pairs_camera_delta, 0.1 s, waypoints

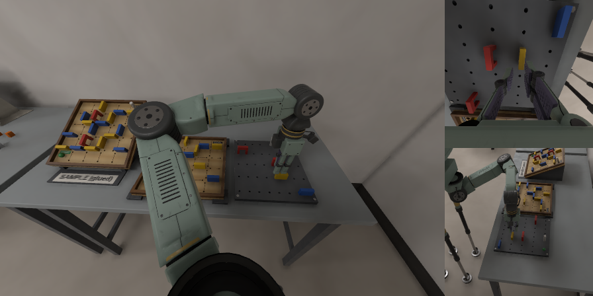R 204 65 551, 0 74 67, 2 67 -74, 22. Base. Camera 494, 0 -74 -67

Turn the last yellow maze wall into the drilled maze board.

position x=+15 y=+11 z=+2 rotation rx=+0.0 ry=+3.0 rz=+2.7 | base forward=+0 left=+1 turn_left=+0.0
